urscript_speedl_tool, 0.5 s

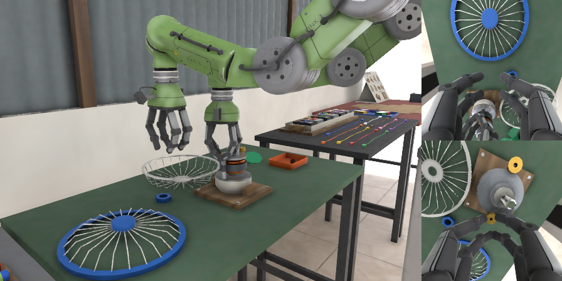R 29 247 865, 0 100 -1, 95 0 -31, 11, tips 17 -14 145, 18 13 146, -18 6 145, -18 -3 146. L -106 193 769, 0 100 1, -75 -1 67, 28, tips 19 22 146, 18 -22 146, -18 -22 147, -18 22 147. Base. Camera 1143, 0 23 97, 100 1 0

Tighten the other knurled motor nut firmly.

speedl(in_tool([0.003, -0.009, 0.001, 0.00, 0.01, 0.51]), a=5) # right
rq_move(229) # right
set_thumb([-0.003, -0.072, 0.046]) # right
set_index([0.000, 0.098, 0.076]) # right
set_middle([0.000, 0.094, 0.081]) # right
set_ring([0.000, -0.096, 0.088]) # right
speedl(in_tool([0.000, 0.000, 0.000, 0.00, 0.00, 0.00]), a=5) # left
rq_move(199) # left
set_thumb([0.000, 0.000, 0.000]) # left
set_index([0.000, 0.000, 0.000]) # left
set_middle([0.000, 0.000, 0.000]) # left
set_ring([0.000, 0.000, 0.000]) # left
set_base([0.000, 0.000, 0.000])
